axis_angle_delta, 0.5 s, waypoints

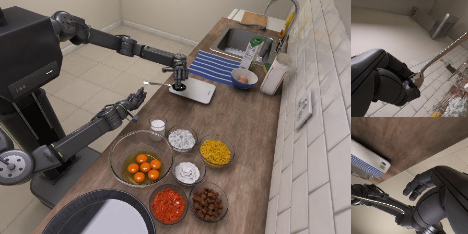R 445 212 119, 7 90 44, -15 45 -88, 30, tips 12 18 104, 20 61 105, 5 61 105, -8 34 55, -18 33 50. L 572 294 143, 44 -77 -46, -13 46 -88, 1, tips 13 -31 104, 20 -45 105, 6 -45 106, -8 -36 47, -18 -35 42. Camera 798 -341 664, -22 65 -73, 90 42 10

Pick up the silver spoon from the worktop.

right position: 0.4 4.0 1.0; rotation: -0.70 -0.71 -0.05 5.9; gripper: 3.0; thumb: 0.0 0.0 0.1; index: 0.0 0.0 0.0; middle: 0.0 0.0 0.0; ring: 0.0 0.0 0.0; little: 0.0 0.0 0.0
left position: 0.0 0.0 0.0; rotation: 0.21 0.80 0.56 0.1; gripper: 0.0; thumb: 0.2 -1.4 -0.5; index: -0.1 0.4 -0.2; middle: -0.2 0.6 -0.3; ring: 0.0 0.0 0.0; little: 0.0 0.0 0.0
